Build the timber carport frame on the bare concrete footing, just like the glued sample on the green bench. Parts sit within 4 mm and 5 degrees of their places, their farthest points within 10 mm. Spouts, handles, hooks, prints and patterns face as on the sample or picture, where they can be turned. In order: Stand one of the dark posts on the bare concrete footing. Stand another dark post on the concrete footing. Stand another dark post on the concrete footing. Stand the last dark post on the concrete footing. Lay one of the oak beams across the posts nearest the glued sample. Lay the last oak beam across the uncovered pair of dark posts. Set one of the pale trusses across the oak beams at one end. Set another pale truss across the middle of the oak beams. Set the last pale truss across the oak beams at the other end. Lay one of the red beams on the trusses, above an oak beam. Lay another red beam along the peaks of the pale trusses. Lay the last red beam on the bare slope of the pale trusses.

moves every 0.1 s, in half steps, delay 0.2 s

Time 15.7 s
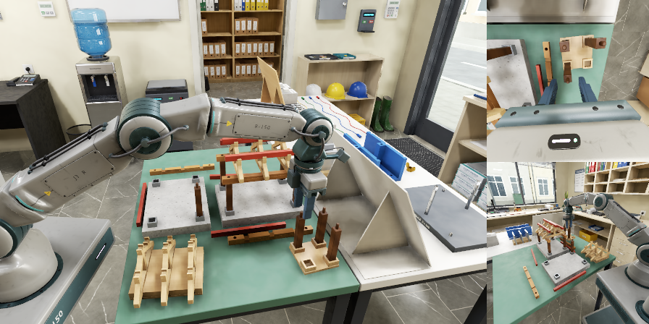C529 R537623401500600500526500403042e452557383

R500538500
R500530500
R500522500
R498512499
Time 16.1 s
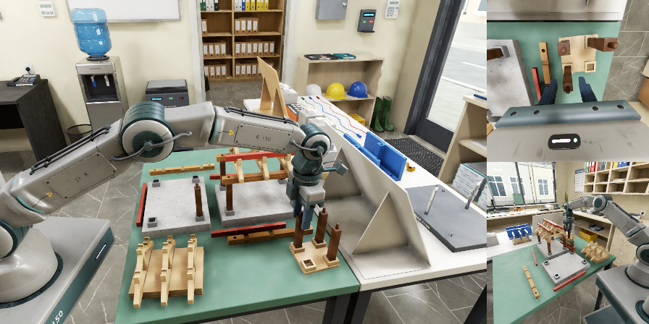C529 R537632401499600500526500403042e453559383

R498506499
hold
hold
R500500500500500500460
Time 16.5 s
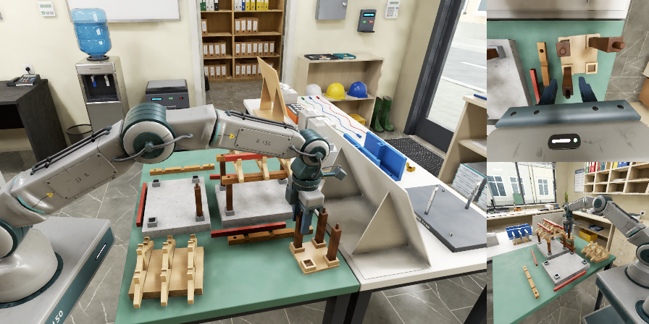C529 R537635401499600500526500403042e454559383

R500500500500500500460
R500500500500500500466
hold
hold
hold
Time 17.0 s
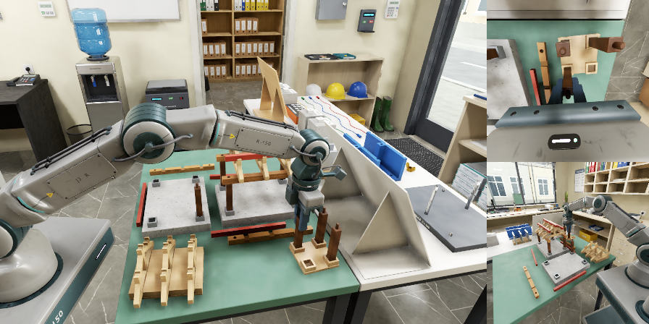C529 R537635401499600500526500403017e454559383

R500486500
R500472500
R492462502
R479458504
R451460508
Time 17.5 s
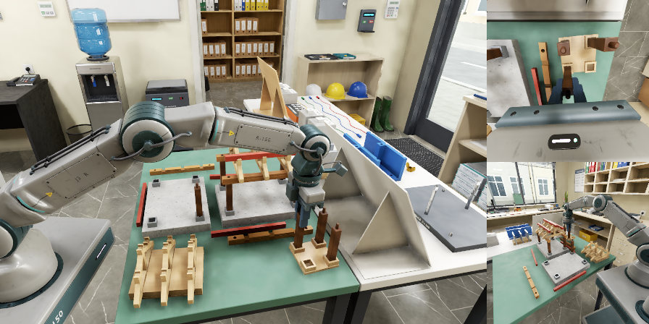C529 R537631401500600500526500403018e453559383

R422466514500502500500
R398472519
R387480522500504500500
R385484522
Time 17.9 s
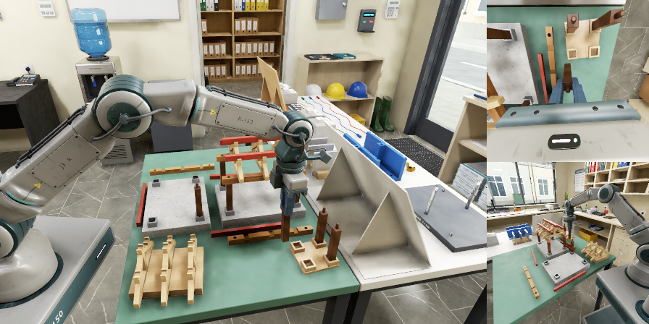C529 R525623403500600500525500403017e445546382

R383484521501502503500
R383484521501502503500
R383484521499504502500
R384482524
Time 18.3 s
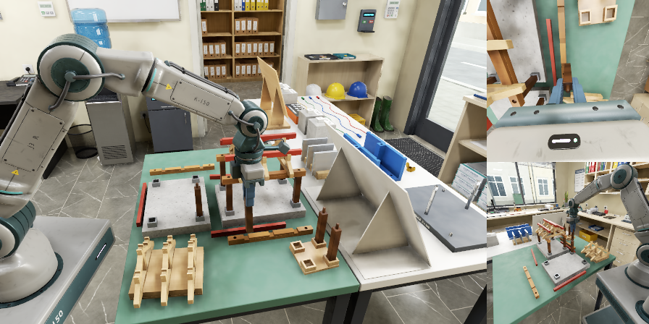C529 R500620408500600500523500403017e426528382

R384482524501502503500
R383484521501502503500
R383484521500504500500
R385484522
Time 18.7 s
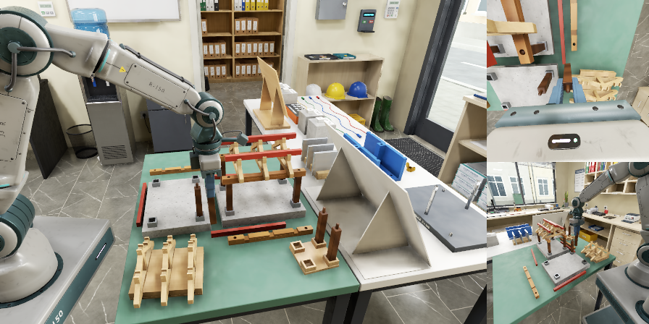C529 R474616413500600500521500402017e407517381

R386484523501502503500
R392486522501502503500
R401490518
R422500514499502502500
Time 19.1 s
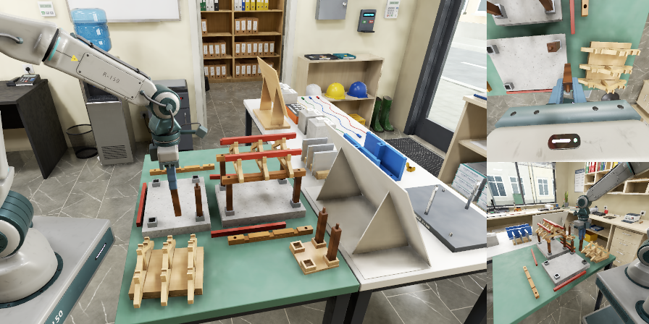C529 R449613418500600500519500402017e387511378

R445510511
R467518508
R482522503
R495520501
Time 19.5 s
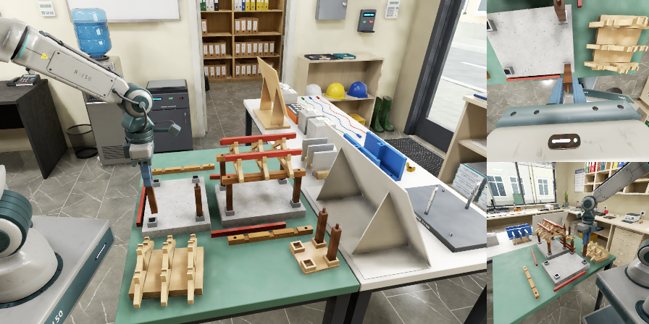C529 R434614421500600500518500402017e376510375

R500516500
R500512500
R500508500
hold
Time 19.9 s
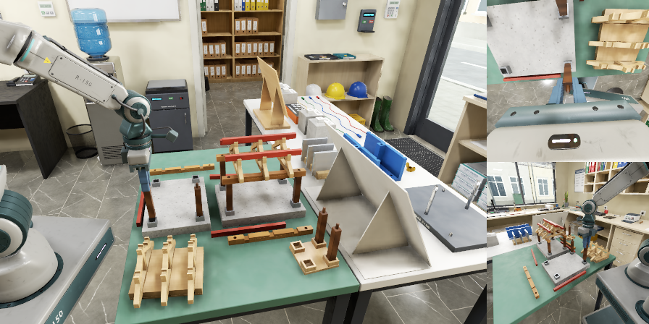C529 R432618421499600500518500402017e377510376

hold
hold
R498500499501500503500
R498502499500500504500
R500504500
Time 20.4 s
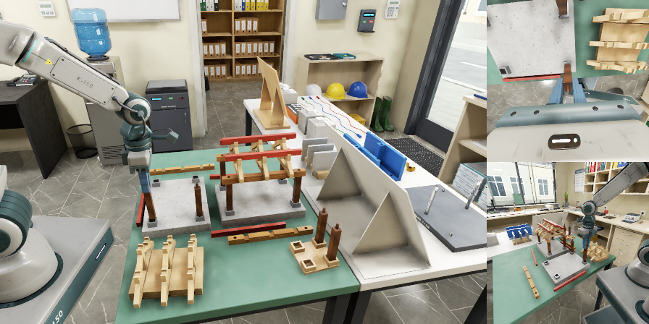C529 R432619421499600500518500402017e378510376

R500504500499500502500
R500506500
R500508500
R500512500
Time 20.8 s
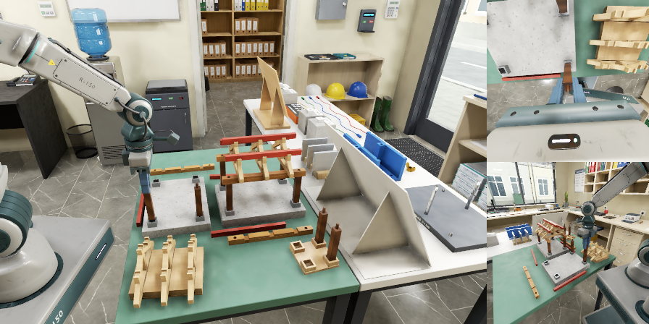C529 R432620421497600499518500402017e379510376

R498514499
R498516499
R500516500
R500514500
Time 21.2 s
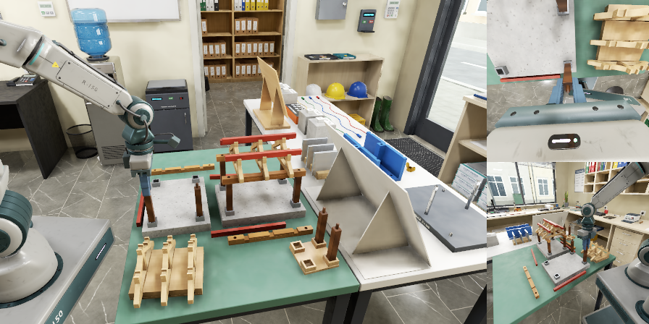C529 R432622421497600499518500402017e381510377

R500512500
hold
hold
hold
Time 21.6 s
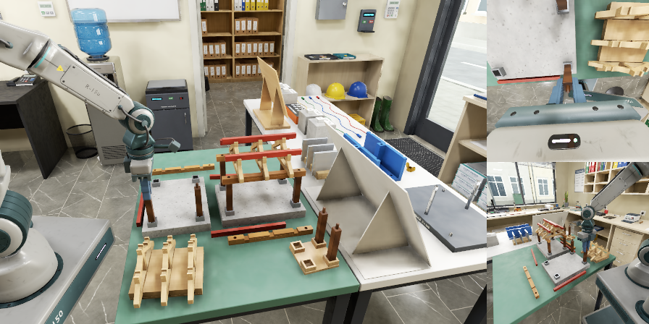C529 R432625421497600499518500402017e383510378

R500500500500500500525
hold
hold
hold
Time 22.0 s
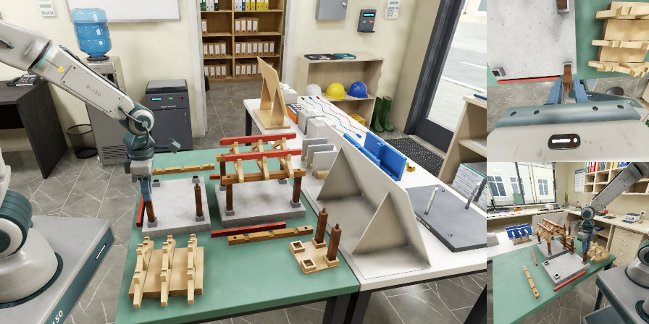C529 R432626421497600499518500402038e383511378

hold
hold
hold
hold
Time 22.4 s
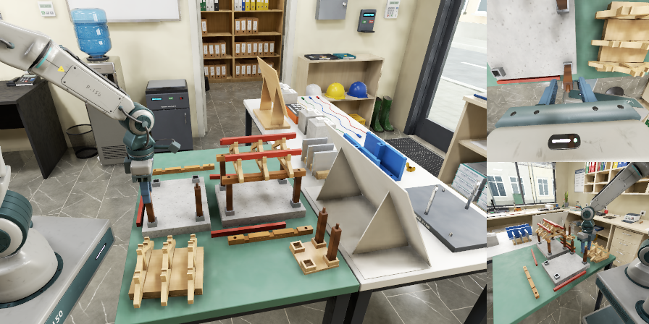C529 R432626421497600499518500402042e383511378

hold
R501484498
R506470497
R526466492501500498500
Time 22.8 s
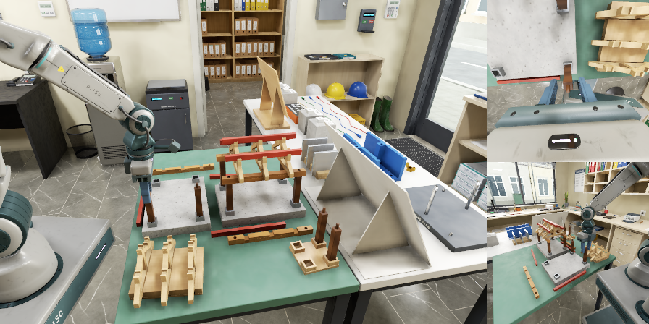C529 R432626421497600499518500402042e383511378

R551470484500500496500
R581478476501498494500
R602488470501498494500
R613496467501498494500
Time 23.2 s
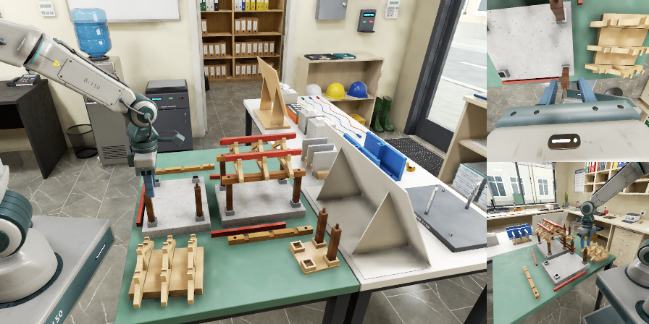C529 R438619420498600500518500402042e381510377

R616496469501498491500
R617496472501498491500
R617496474501498491500
R618498477501498491500
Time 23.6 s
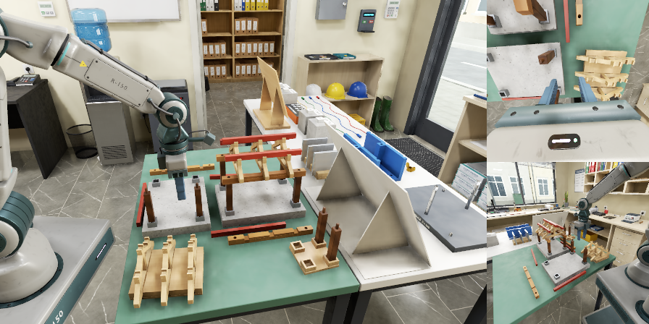C529 R461617413503600501520500402042e393512378

R618496481502498489500
R619496484503498490500
R619496487502498492500
R621496488501498491500
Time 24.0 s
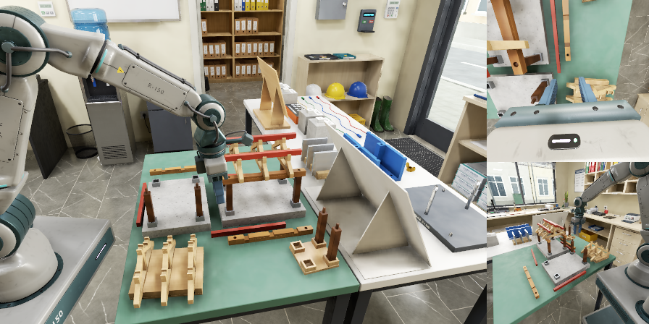C529 R487616408509600502521500402042e408518379

R619496491502498489500
R618496493503498490500
R620496497503498490500
R621498500501498491500
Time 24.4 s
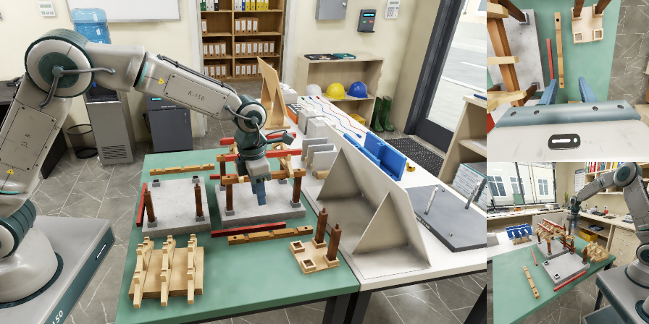C529 R513615405515599503523500403042e425527380

R617498502501498491500
R607502503502498492500
R593508504502498492500
R564518505501498494500
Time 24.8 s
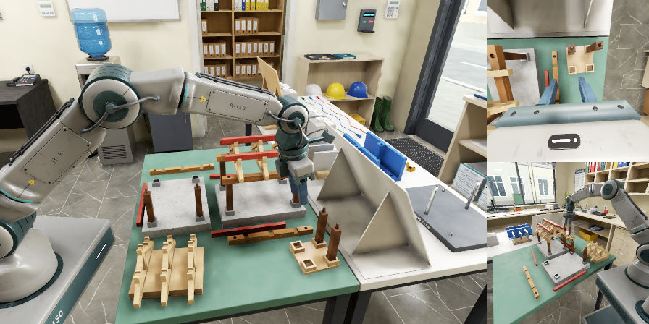C529 R539614405520598505524500403042e443543381

R538524506
R517520503
R507516500
R500508500501500498500
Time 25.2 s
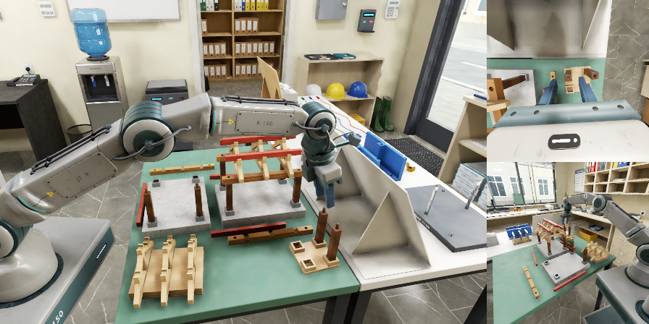C529 R553618405524597506526500403042e454560383

hold
R500498500
hold
R500504500
